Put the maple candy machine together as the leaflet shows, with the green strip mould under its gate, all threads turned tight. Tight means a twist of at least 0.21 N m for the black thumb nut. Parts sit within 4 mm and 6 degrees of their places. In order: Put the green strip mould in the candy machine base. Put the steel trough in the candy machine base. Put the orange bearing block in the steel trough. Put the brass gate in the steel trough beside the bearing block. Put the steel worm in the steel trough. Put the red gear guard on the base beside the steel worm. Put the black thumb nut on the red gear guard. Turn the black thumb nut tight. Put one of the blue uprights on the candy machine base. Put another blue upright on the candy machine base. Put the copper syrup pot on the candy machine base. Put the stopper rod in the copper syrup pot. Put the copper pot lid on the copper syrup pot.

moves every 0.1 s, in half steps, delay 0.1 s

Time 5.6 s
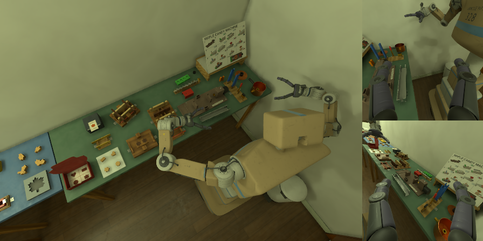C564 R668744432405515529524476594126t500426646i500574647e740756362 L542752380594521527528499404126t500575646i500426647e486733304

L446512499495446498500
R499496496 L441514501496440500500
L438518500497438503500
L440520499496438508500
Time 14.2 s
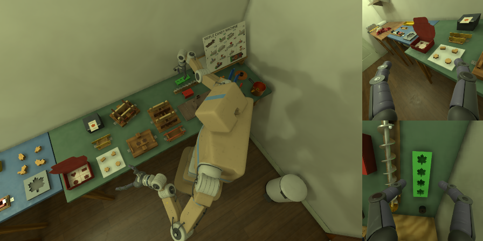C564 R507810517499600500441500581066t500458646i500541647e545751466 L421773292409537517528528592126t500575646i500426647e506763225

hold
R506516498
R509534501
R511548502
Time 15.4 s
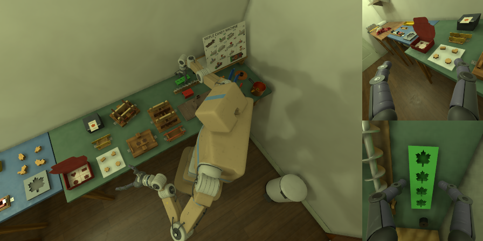C564 R509824518500600500442500581066t500458646i500541647e547752467 L421773292408537517528528592126t500575646i500426647e506763225

hold
Rt500505500i500495500
Rt500505500i500495500
Rt500505500i500495500
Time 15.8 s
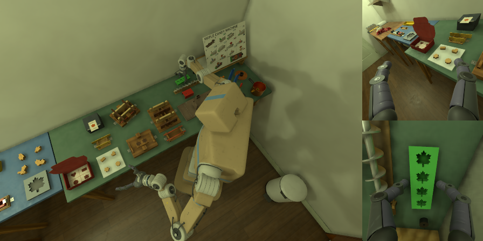C564 R509824518500600500442500581057t500463646i500537647e547752467 L421773292409537517528528592126t500575646i500426647e506763225

Rt500505500i500495500
Rt500506500i500495500
Rt500506500i500495500
Rt500501500i500494500
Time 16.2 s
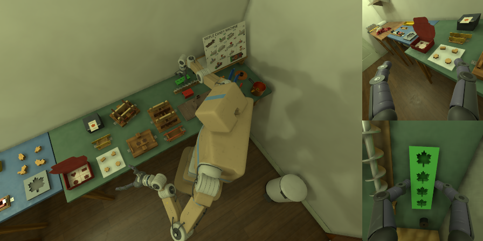C564 R509824518500600500442500581047t500468646i500531647e547752467 L421773292409537517528528592126t500575646i500426647e506763225

Rt500505498i500492498
Rt500510497i500485496
Rt500515496i500480494
R501494497
R501488497t500515496i500480494
R503480497i500479494
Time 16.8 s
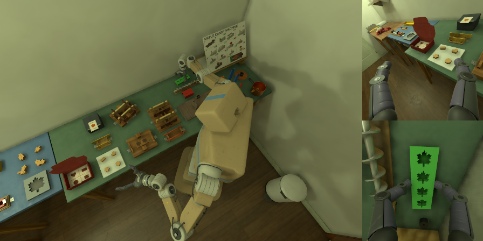C564 R509825518500600500442500581041t500471646i500529647e547752467 L421773292409537516528528592126t500575646i500426647e506763225

R503472497
R503468497
R500468496
R500472496
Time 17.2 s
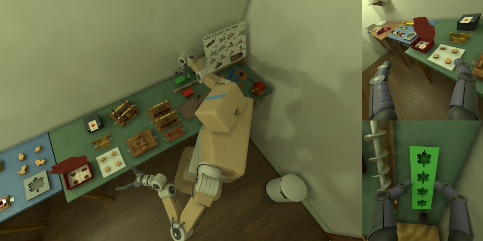C564 R509819518500600500442500581041t500471646i500529647e547753467 L421773292408537516528528592126t500575646i500426647e506763225

R501480497
hold
R503494497
hold
R500494494
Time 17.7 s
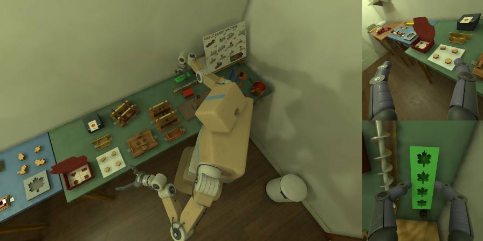C564 R509817518500600500442500581041t500471646i500529647e547752467 L421773292409537517528528592126t500575646i500426647e506763225

R490492485503506501500
R478486474506514504500
R462478461508528505500
R453468454512538508500
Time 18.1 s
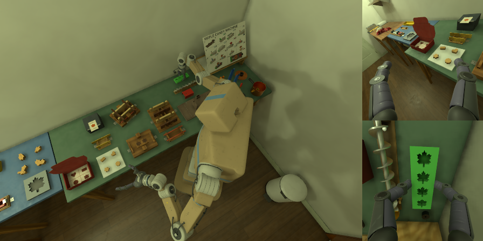C564 R505815515498600503448497585041t500471646i500529647e546755464 L421773292409537516528528592126t500575646i500426647e506763225

R450462459512548510500
R460460472512550510500
R474470486509542507500
R487480494507530506500
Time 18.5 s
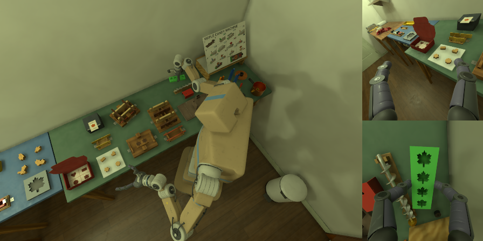C564 R496809509494599512475487596041t500471646i500529647e540763454 L421773292409537516528528592126t500575646i500426647e506763225

R497490499503516503500
R500494500
hold
hold
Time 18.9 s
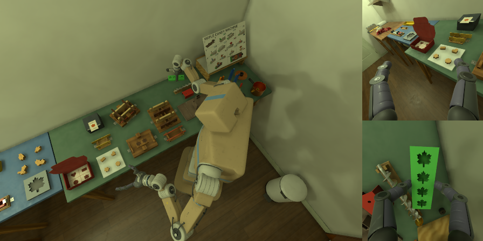C564 R494807508494599516490484598041t500471646i500529647e539764452 L421773292409537517528528592126t500575646i500426647e506763225

hold
hold
R504496499
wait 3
R502492499 L502492499e509512512
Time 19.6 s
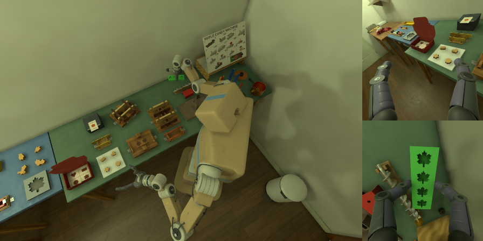C564 R494807509494599515490484598041t500471646i500529647e539764452 L421773292409537517528528592126t500575646i500426647e506763225

R502478499e504490494 L503480501e530528529
R502464499e507484489 L504468500e548536548
R503462497e507478491 L504464499e553534561
R503472497e507480495 L503472497e549536569
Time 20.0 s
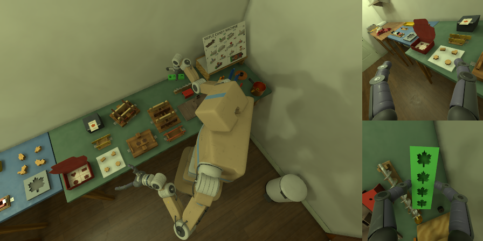C564 R494804509494599515490484598041t500471646i500529647e540763451 L421769292409537517528528592126t500575646i500426647e512768230

Re504492499 Le538536561
L501498497
hold
hold
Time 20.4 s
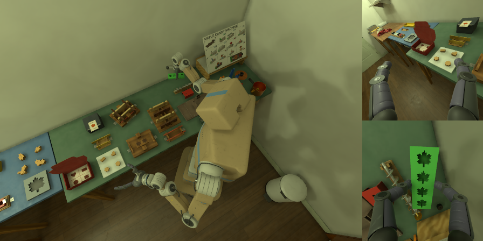C564 R494801509494599515489484598041t500471646i500529647e541761450 L421766292409537517528528592126t500575646i500426647e520774241

hold
B500502499
B500507497
B500517493
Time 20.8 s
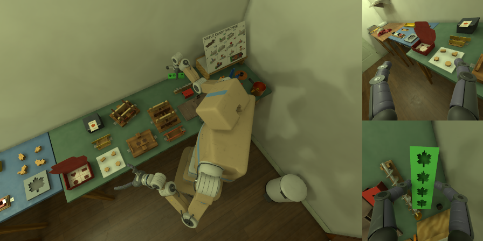C564 R494801509494599515489484598041t500471646i500529647e541761450 L421766292409537517528528592126t500575646i500426647e520774241

B501528488
B502538483
B502547480
B502555477
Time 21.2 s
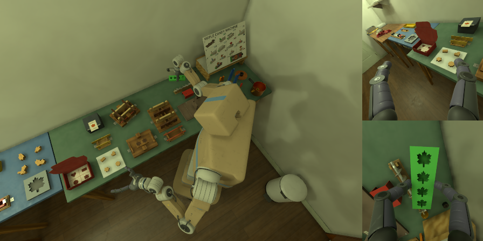C564 R497801501494599516493484598041t500471646i500529647e541761440 L416766287409537519531528591126t500575646i500426647e513774232

B502560474
B503565471
B503567471
B503569470
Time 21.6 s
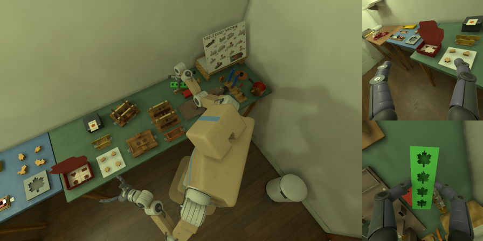C564 R501801481495599516500484599041t500471646i500529647e541761418 L404766274411537526537528588126t500575646i500426647e497774212

B503570470
B503568471
B502566472
B502560474
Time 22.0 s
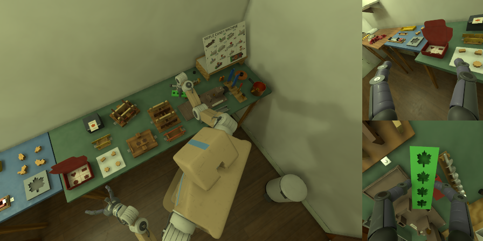C564 R503801461497599516508484598041t500471646i500529647e538761392 L391766262413537533544528585126t500575646i500426647e476774191

B502554476
B502546480
B501537484
B501528488
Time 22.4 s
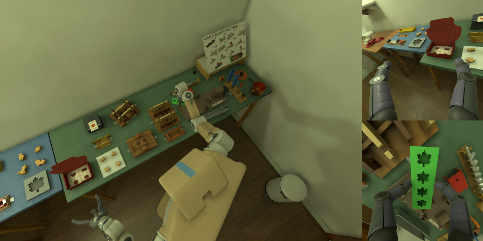C564 R504800441498599517515484598041t500471646i500529647e534761371 L377766251416537540551527582126t500575646i500426647e458774175

B501518492
hold
hold
hold
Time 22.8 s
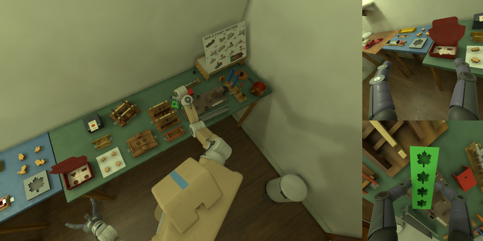C564 R504800433499599517518484597041t500471646i500529647e532761364 L371766246417537542553527580126t500575646i500426647e452774170

hold
hold
hold
R507502497499516503500
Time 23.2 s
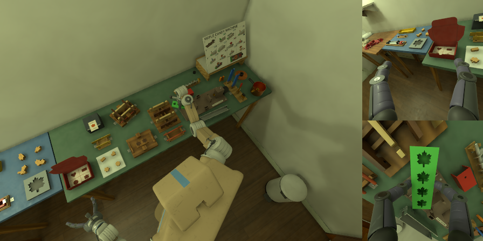C564 R504801434498599517518484597041t500471646i500529647e532761364 L372766247417537542553528580126t500575646i500426647e452774170

R517512500498534505500
R528522500494554507500
R533524498489570506500
R536524493485578506500
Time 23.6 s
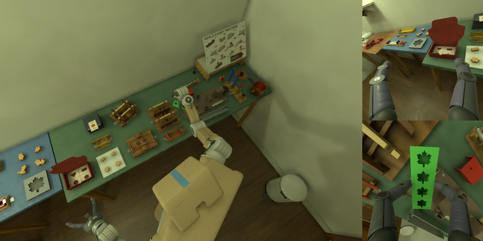C564 R507804434499599515540487591041t500471646i500529647e534761364 L372766247417537542553528580126t500575646i500426647e452774170

R532524488485582506500
R524524489484566504500
R512526491485544501500
R504532494491522499500
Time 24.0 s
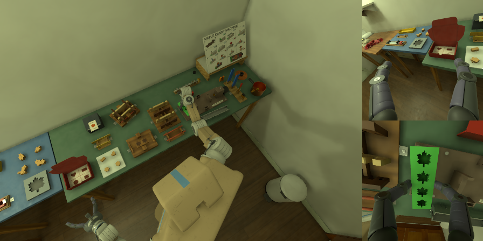C564 R513810432500600504582498558041t500471646i500529647e535760366 L372766247417537542553528580126t500575646i500426647e452774170

R500534496
R501522497
R501510497
R501502497
